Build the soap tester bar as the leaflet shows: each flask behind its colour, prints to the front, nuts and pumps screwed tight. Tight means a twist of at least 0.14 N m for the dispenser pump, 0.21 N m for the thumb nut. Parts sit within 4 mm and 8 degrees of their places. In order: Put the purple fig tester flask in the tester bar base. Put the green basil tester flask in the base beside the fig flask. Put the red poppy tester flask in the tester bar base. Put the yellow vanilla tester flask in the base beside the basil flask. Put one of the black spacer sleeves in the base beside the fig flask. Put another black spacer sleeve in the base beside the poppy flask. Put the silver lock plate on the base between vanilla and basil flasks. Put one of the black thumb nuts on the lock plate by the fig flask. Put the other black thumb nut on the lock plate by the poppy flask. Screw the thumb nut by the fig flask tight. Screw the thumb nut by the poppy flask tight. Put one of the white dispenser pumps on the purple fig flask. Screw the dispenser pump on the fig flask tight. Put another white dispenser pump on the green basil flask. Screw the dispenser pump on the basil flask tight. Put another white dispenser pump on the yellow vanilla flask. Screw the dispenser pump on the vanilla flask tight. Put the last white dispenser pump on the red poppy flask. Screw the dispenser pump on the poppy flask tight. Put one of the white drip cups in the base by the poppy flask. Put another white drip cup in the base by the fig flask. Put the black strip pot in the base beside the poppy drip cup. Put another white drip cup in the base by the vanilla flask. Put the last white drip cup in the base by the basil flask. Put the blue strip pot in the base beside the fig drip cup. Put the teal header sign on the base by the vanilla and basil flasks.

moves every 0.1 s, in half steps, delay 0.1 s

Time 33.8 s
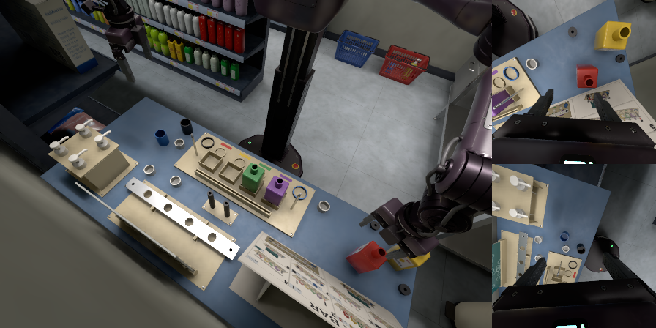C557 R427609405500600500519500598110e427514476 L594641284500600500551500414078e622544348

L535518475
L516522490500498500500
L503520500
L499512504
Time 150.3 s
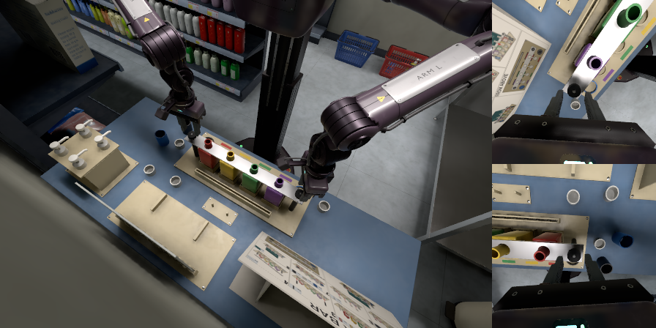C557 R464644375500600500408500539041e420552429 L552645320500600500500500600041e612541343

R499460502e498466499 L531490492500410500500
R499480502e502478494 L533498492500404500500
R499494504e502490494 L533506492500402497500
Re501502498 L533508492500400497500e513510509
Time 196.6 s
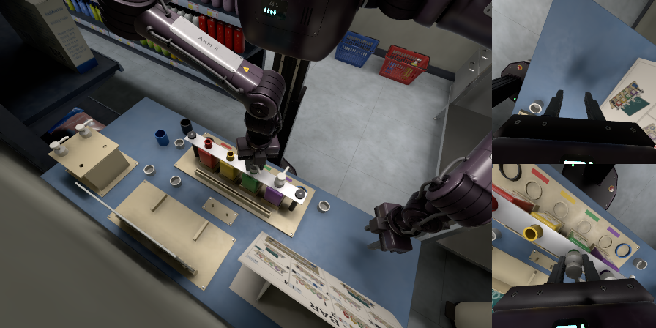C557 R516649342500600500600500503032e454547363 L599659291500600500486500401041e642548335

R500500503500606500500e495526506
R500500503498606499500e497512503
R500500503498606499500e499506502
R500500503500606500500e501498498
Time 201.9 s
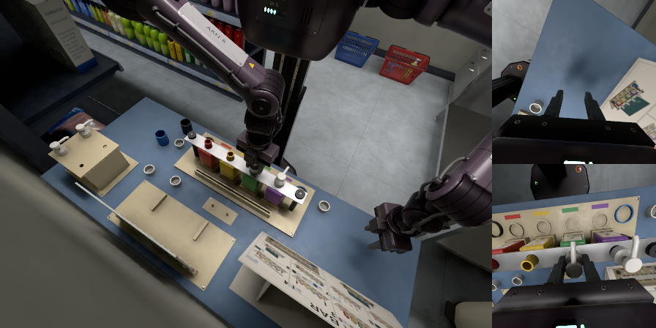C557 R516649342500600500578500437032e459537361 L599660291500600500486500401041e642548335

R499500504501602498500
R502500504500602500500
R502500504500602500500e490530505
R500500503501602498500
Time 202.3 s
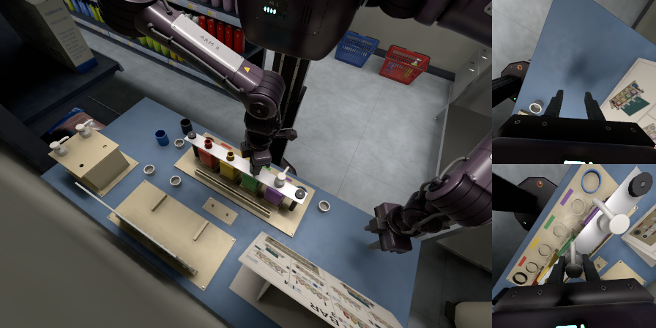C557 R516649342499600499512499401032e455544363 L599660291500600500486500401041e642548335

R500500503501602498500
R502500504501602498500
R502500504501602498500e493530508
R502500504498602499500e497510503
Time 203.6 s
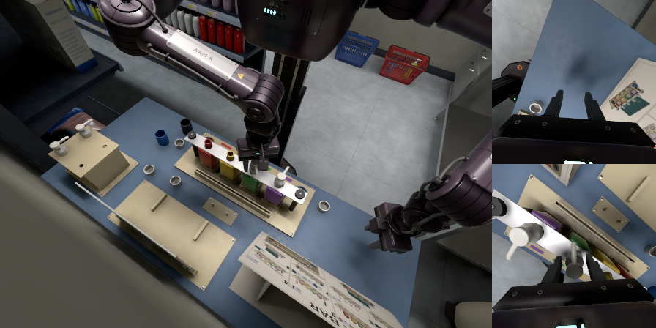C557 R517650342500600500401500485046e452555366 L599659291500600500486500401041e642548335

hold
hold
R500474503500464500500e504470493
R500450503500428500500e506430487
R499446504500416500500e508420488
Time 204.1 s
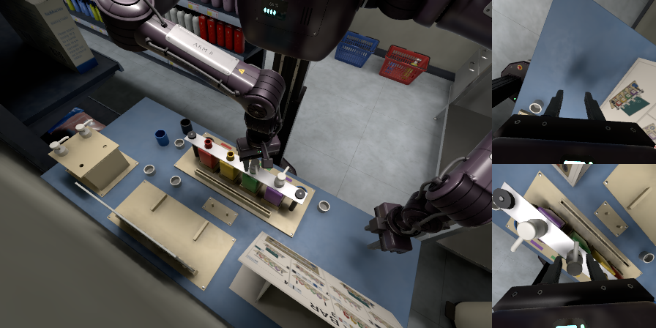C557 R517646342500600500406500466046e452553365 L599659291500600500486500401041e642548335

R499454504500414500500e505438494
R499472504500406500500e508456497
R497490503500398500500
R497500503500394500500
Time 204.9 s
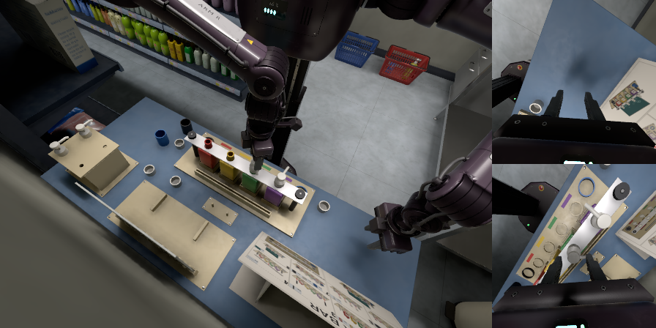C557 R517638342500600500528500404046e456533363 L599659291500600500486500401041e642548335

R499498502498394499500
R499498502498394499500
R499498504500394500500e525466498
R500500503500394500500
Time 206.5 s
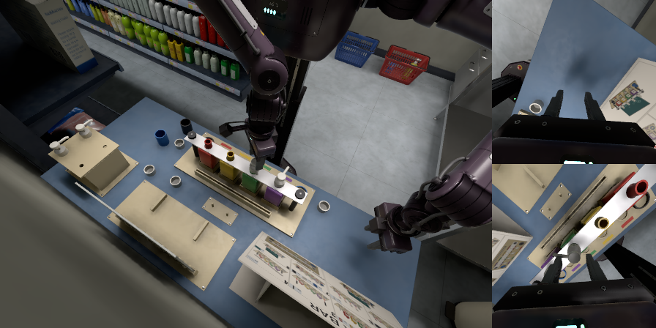C557 R517638342500600500461500592046e469514363 L599660291500600500486500401041e642548335

R499502504500398500500e504502498
R499524504500426500500
R497546503500454500500
R500552503500468500500
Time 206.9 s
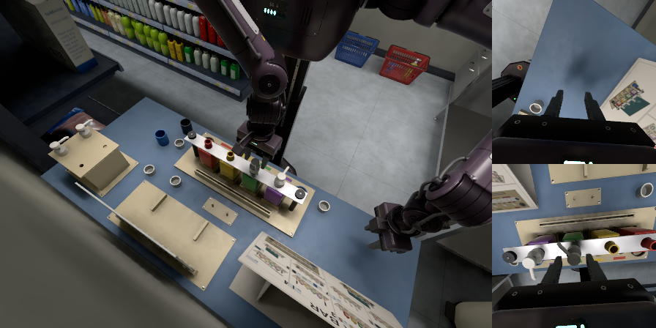C557 R517642342500600500414500550046e471515363 L599659291500600500486500401041e642548335

R499544502498472499460
R499524502498482499460
R499506504500494500460
hold
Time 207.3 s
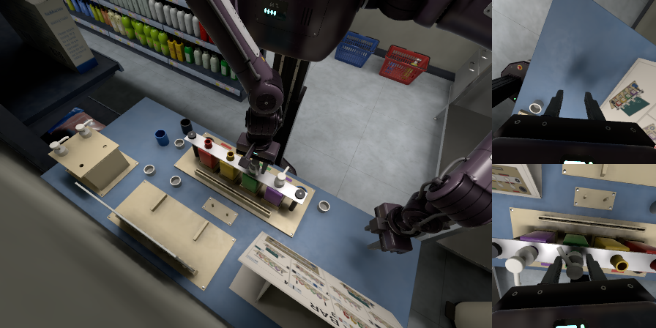C557 R517650342500600500406500535046e474520360 L599660291500600500486500401041e642548335

hold
R499498502500502500467
hold
hold
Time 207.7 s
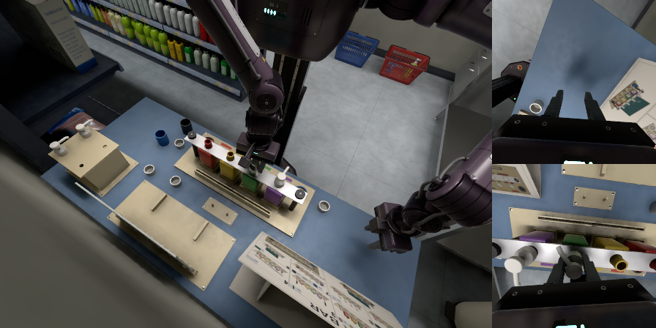C557 R517650342500600500407500535032e475520360 L599659291500600500486500401041e642548335

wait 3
R500498503498544499500e473526498
R500498503498588499500e449548498
R499498502498604499500
R499498502500606500500
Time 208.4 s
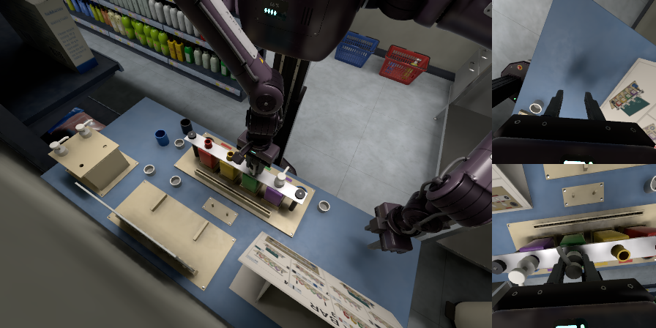C557 R517650342500600500423500564032e469525360 L599660291500600500486500401041e642548335

R500498503500606500500
R500500503500604500500
R499500502500604500500
R499498502500606500500
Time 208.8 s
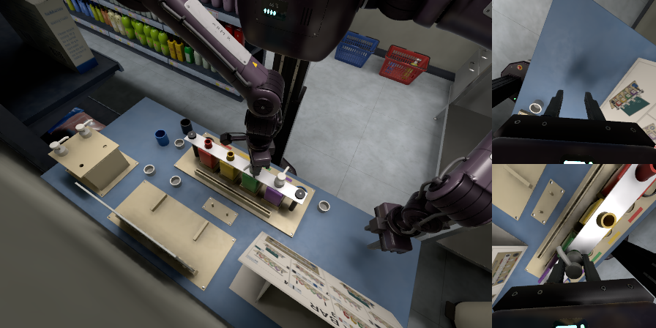C557 R517650342500600500492500600032e462534361 L599659291500600500486500401041e642548335

R499498504500606500500
R499498504500604500500
R499500504500604500500
R499500504500606500500
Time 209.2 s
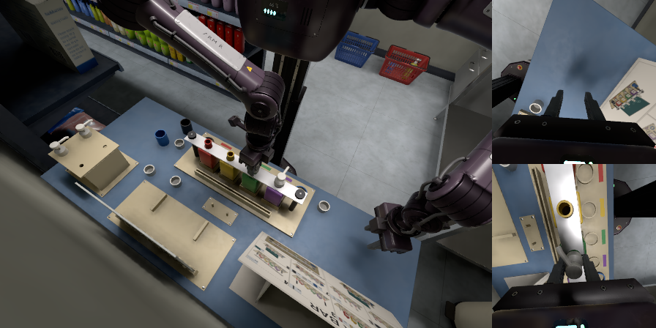C557 R517650341500600500566500575032e457542362 L599659291500600500486500401041e642548335

R499498504500606500500e489528506
R499498504500606500500e497518503
R499498504500606500500
R499500504501604498500
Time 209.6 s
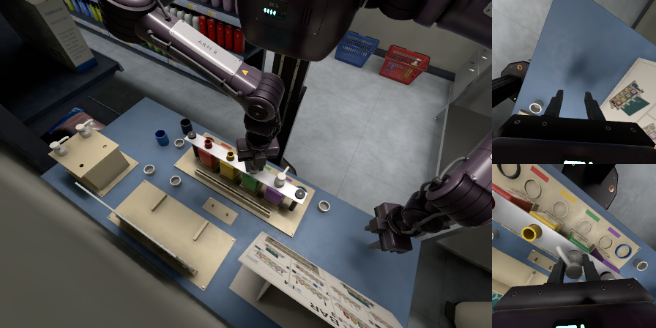C557 R516650342500600500600500504032e454548364 L599659291500600500486500401041e642548335

R500500503501604498500
R500498503500604500500e500520503
R499498504500594500500e503506500
R502498504500580500500e503492497
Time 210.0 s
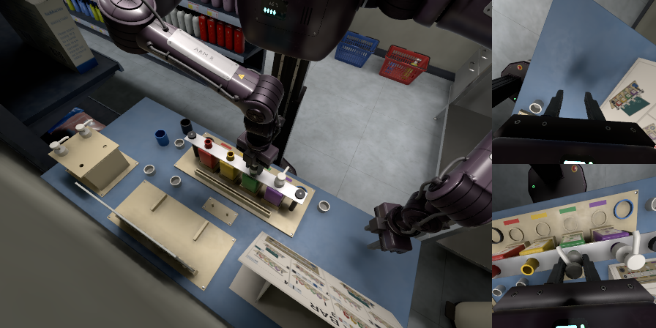C557 R516650342500600500573500431032e452554365 L599660291500600500486500401041e642548335

R502498504500558500500e503492497
R500498503501538498500
R499498502500520500500
hold
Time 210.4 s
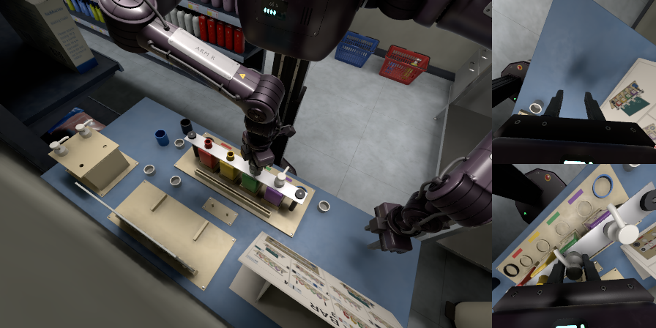C557 R517650342500600500536500407032e453553365 L599660291500600500486500401041e642548335

hold
R497498503500502500513
hold
hold
hold
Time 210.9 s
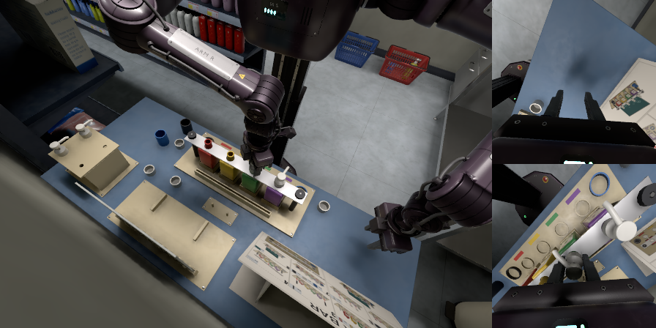C557 R517650342500600500533500406035e453554365 L599659291500600500486500401041e642548335

hold
hold
R500476503e501478496
R500452503e501454493
R500440503e500438494
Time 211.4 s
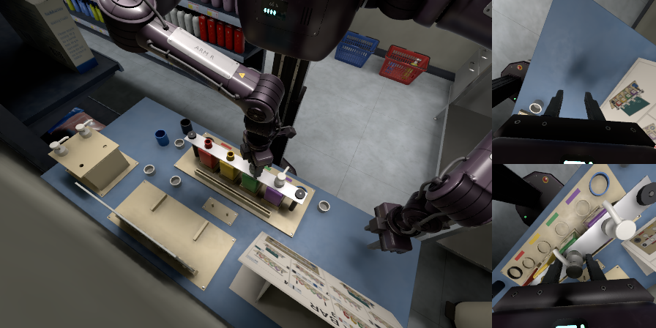C557 R516648342500600500533501406045e452552365 L599660291500600500486500401041e642548335

R496440505e500430497 Le494494492
R481448507500502500500e486442507 Le495504496
R457460513500508500500e463468521
R426474518500530500500e435484539
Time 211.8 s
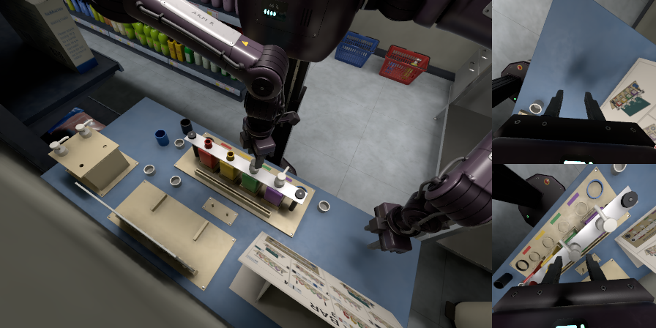C557 R515636342499600500532500405045e451538365 L599660291499600500486500401041e642548335

R397492527500552500500e416498557
R380498532500564500500e406504575
R376500533501568498500e409502588
R376500533500570500500
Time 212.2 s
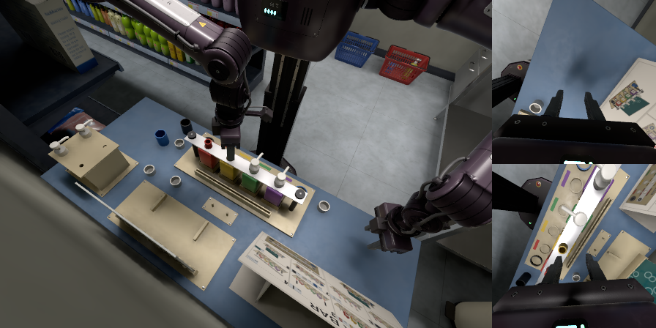C557 R495633347500600500499500400045e433537377 L599659291500600500486500401041e642548335

R376502533500570500503
R376502533500570500500
R376500530502568501500
R375500532502568501500
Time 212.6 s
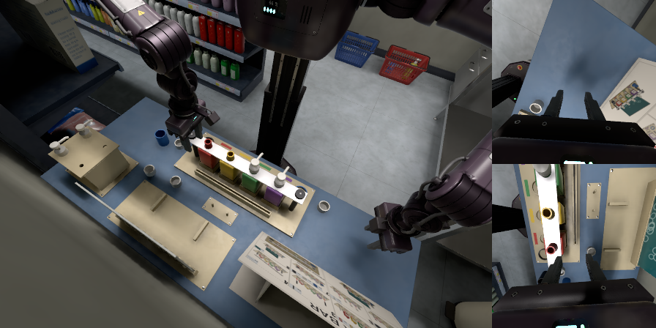C557 R467633353501600500447500415045e417538401 L599660291500600500486500401041e642547335

R375500532500570500500e475500597
R375500532499570502500e484498586
R375498532500570503500
R376500533502570501500
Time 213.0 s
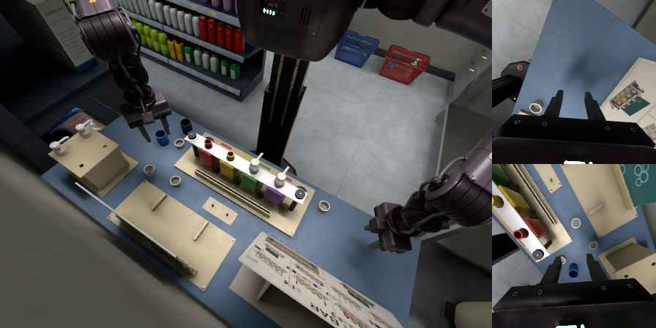C557 R440633360500600500411500454048e410538422 L599659291500600500486500401041e642548335

R376502533500570500503
R375500532500568500500
R376500530500568500500
R376500530499570502500
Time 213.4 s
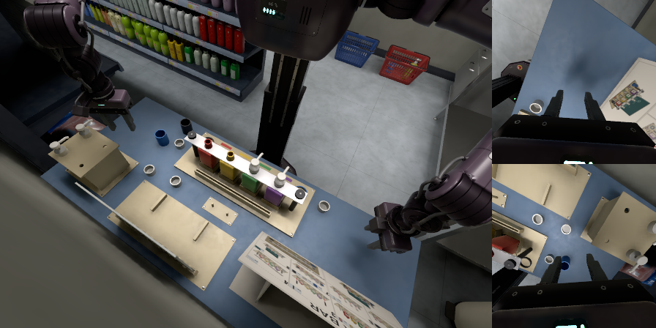C557 R412634366501600500400501505048e410540436 L599659291500600500486500401041e642548335

R379500530500570503500e503496500
R386498531502564501500
R400498524500554500500
R425510520499536502500
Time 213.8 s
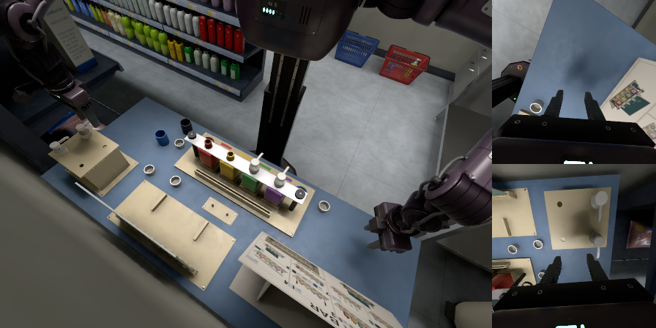C557 R385634372500600500416500555051e410540437 L599659291500600500486500401041e642548335

R450520512500518503500
R478524507
R496522502
R502512501
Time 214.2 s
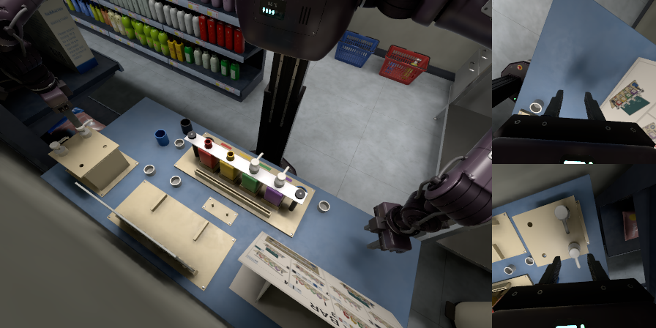C557 R373638375500600501428500569051e410542434 L599659291500600500486500401041e642548335

R503502503
hold
hold
hold
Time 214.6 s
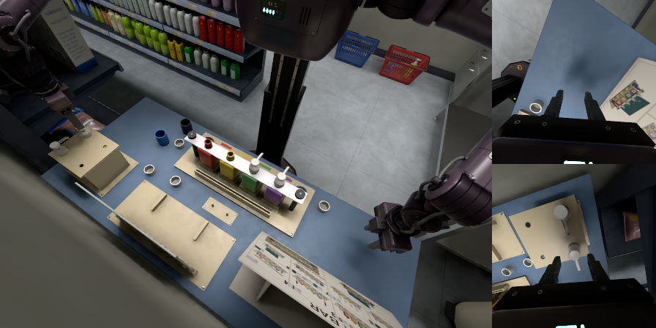C557 R373640375500600501427500569051e410542433 L599659291500600500486500401041e642548335

hold
R503498500
R506498500
hold
hold
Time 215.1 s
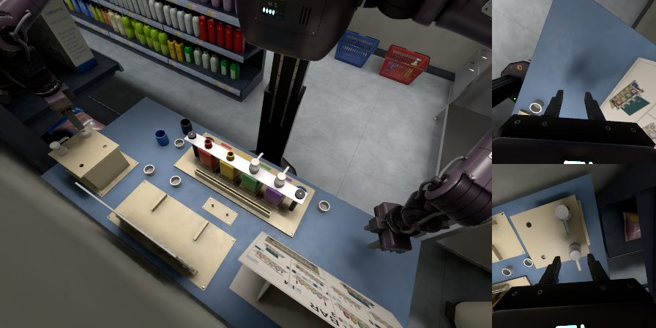C557 R373640375500600500427500569051e410542433 L599659291500600500486500401041e642548335

hold
R500516503
R500534503498498499500
R500546503
R502550501
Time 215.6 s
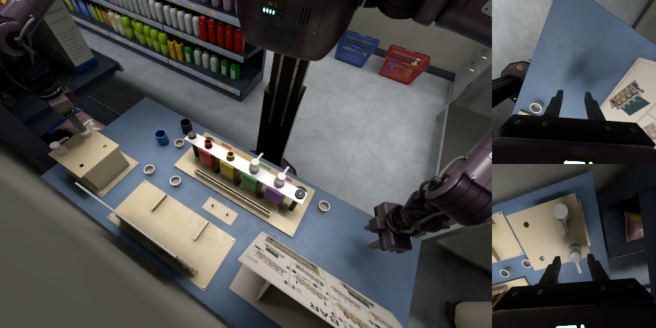C557 R373643375500600500427500568051e410543432 L599659291500600500486500401041e642548335

R502544501
R502532501499500502460
R503516503499500502460
R502504504500500500460
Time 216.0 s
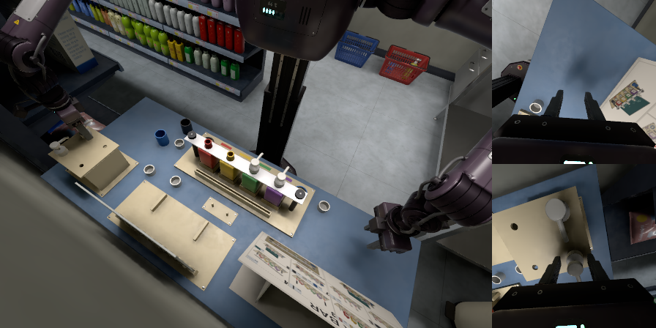C557 R373653375500600500427500568051e410547429 L599659291500600500486500401041e642548335

hold
R502498501500500500460
R502498501500500500466
hold
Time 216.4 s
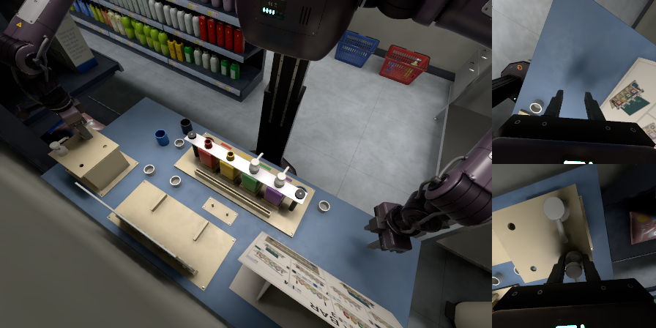C557 R373654375500600500427500568032e410547429 L599659291500600500486500401041e642548335

hold
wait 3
R502472501e500484500
R502444501
R503422503
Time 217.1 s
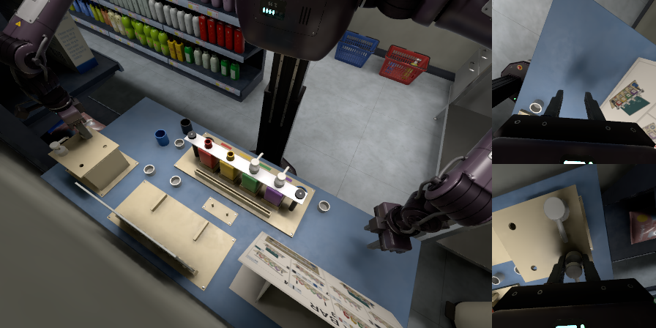C557 R373652375500600500426500568032e410546429 L599659291500600500486500401041e642548335

R503414503
R503410503
R503414503
R506424500500494500500
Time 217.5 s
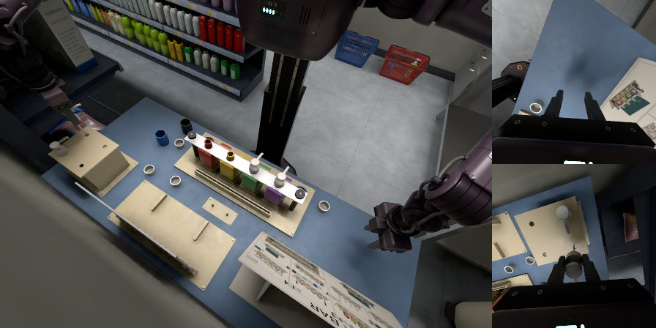C557 R373634375500600499427501568032e410541435 L599659291500600500486500401041e642548335

R511438499500482500500
R527456497502458501500
R542472494502434501500
R558484491500416500500e502492507
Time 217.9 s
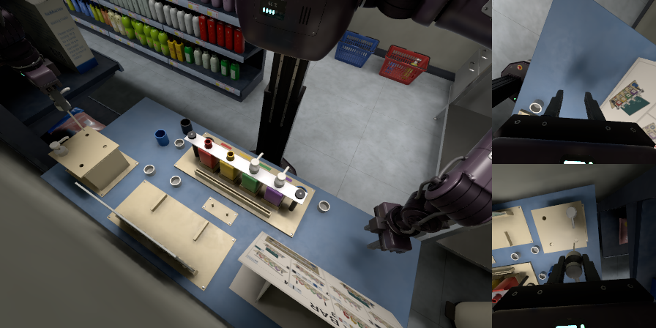C557 R376620375500600500416500555032e410538439 L599659291500600500486500401041e642548335

R567490489500406500500e502490504
R572492490500402500500e502492501
R572494490501402498500e500494500
R570494489501402498500e500494494
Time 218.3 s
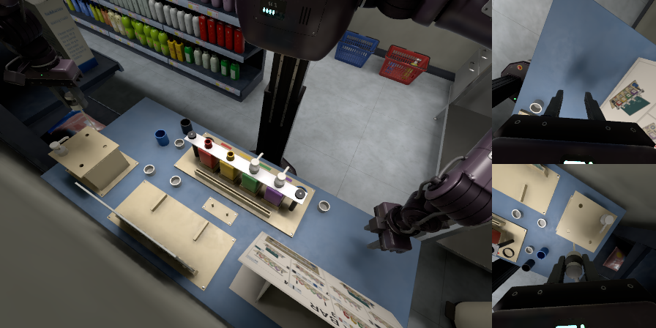C557 R389618372499600500401499489032e410537442 L599659291500600500486500401041e642548335

R570494489500402500500e499496492
R570494489500402500500e499492492
R569494491500402497500
R570492489500400497500
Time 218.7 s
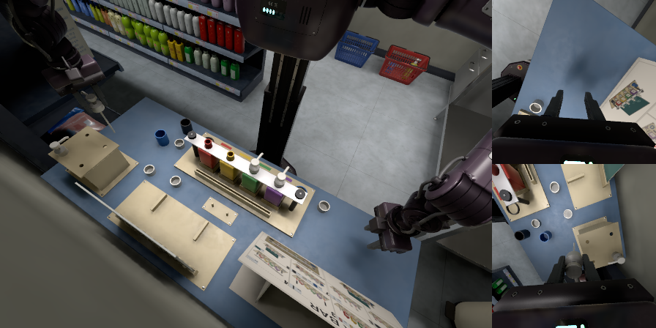C557 R405617370499600500435500424032e411535441 L599659291500600500486500401041e642548335

R572494490500400500500
R570494489500402500500e498480477
R570494489500402500500e501474469
R569492491500402500500e501478469
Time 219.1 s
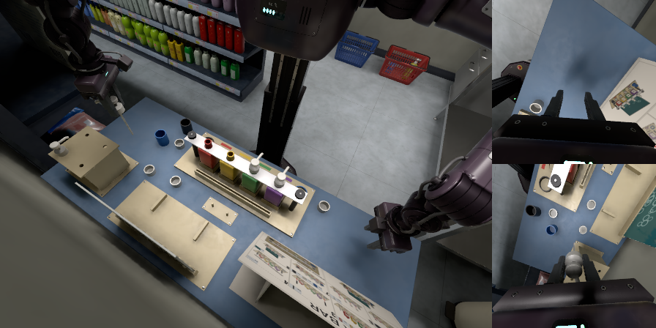C557 R420616367500600500506500400032e410533438 L599659291500600500486500401041e642548335

R569494491500402500500e500484466
R567494489498400499500e503482463
R570494489500400497500
R570492489501402498500
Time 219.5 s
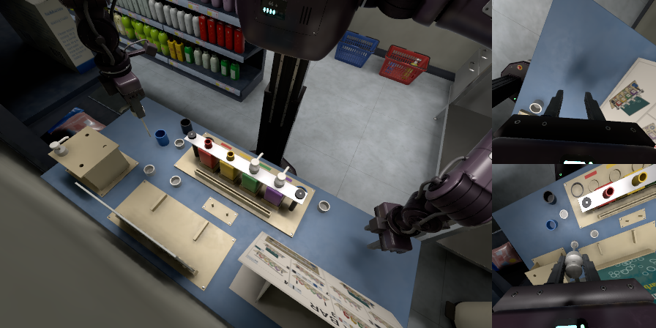C557 R435615364499600500573501432032e411529431 L599659291500600500486500401041e642548335

R569494491500402500500
R569494488498402499500e514466446
R569494491498402499500e520454446
R569492491500402500500
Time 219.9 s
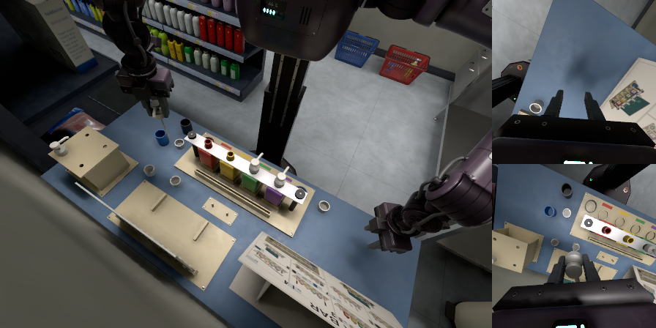C557 R451613361500600500600500500032e413524421 L599659291500600500486500401041e642548335

R569494491500400500500
R569494491501400498500
R567494489501402498500e531474440
R567494489498402499500e534474442
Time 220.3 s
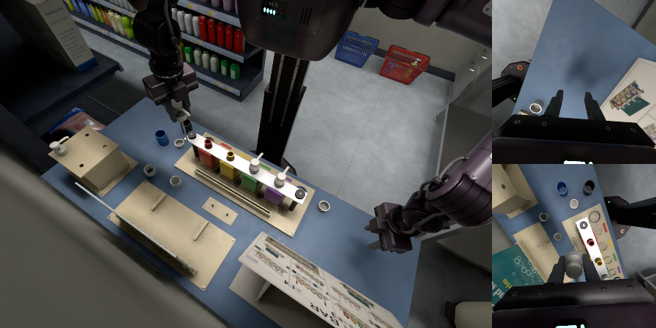C557 R466612359499600500572500569032e418517408 L599659291500600500486500401041e642548335

R567494492498402499500e537478445
R567494492501402498500e540480445
R569494491500402500500e544482443
R567494489498402499500e547480448
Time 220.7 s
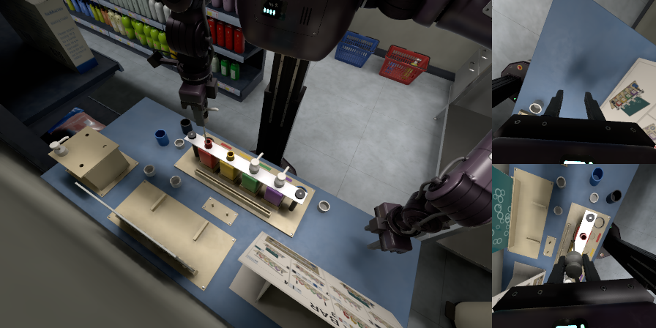C557 R481611356500600500505500600032e426512396 L599660291500600500486500401041e642548335

R563496491500406497500e548480454
R551504493500422500500
R535512496500440500500
R518520500500462500500
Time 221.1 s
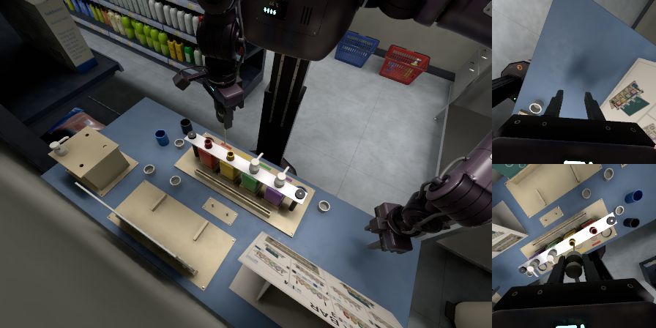C557 R495611354500600500440500580032e436508385 L599659291500600500486500401041e642548335

R506524502498484499500
R500524503
R499522504
R499512504500500500500
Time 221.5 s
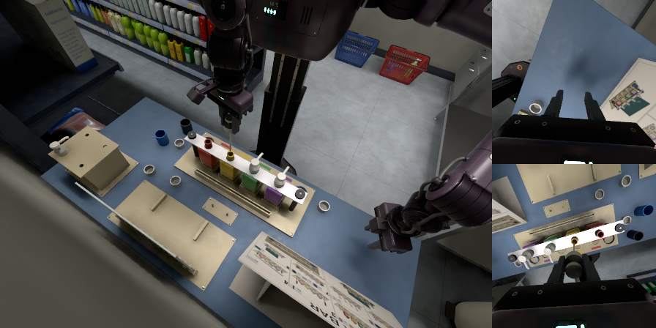C557 R498616353500600500427500569032e439510381 L599659291500600500486500401041e642548335

hold
hold
hold
hold
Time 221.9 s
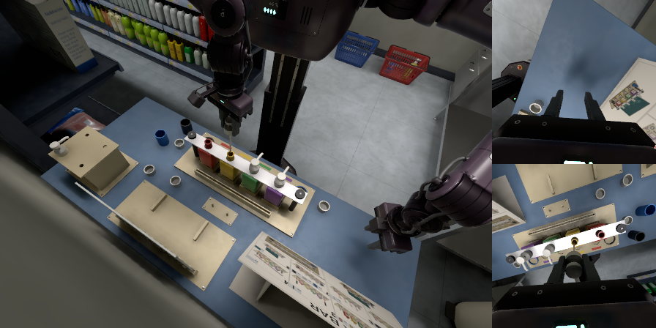C557 R498618353500600500427500568032e439511380 L599659291500600500486500401041e642548335

R499500502
hold
hold
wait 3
R499520507
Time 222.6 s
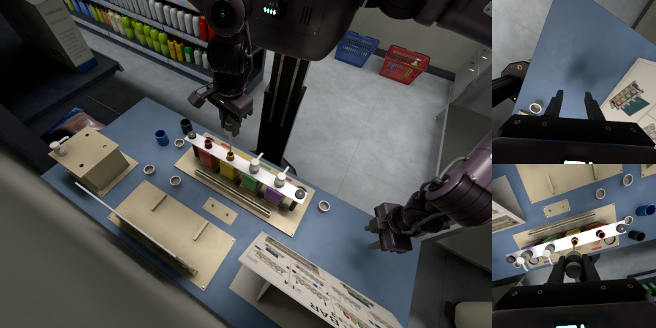C557 R498618353500600500427500569032e439511380 L599659291500600500486500401041e642548335

R499546507
R499570504
R499584504
R499582504
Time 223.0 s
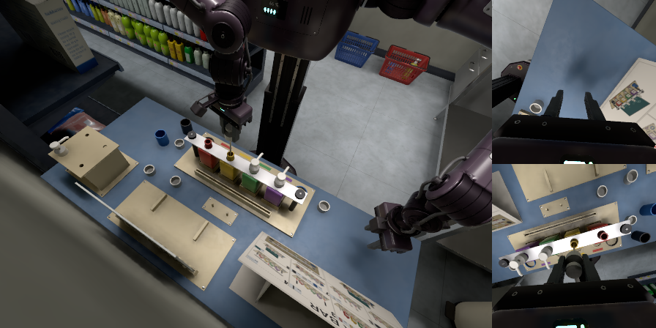C557 R498627354500600500427500569032e440516377 L599659291500600500486500401041e642548335

R499570504
R499550504
R499532504
R499520502
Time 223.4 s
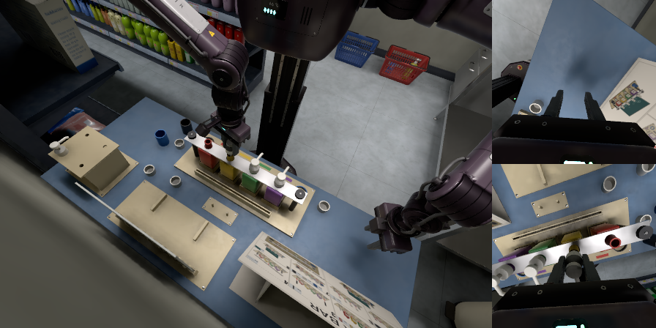C557 R498643354500600500427500568032e442527371 L599660291500600500486500401041e642548335

R499516502
R499516502
R500514503
R499508504
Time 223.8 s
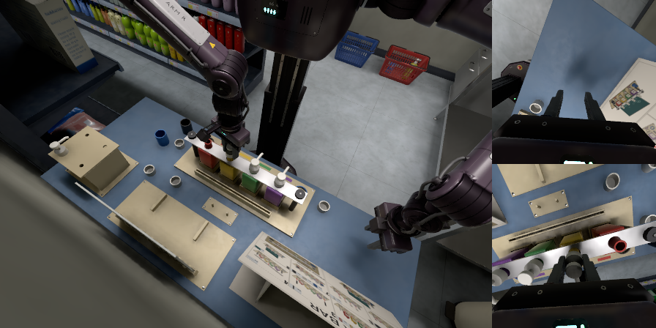C557 R498647354500600500427500568032e443530370 L599659291500600500486500401041e642548335

hold
hold
hold
hold
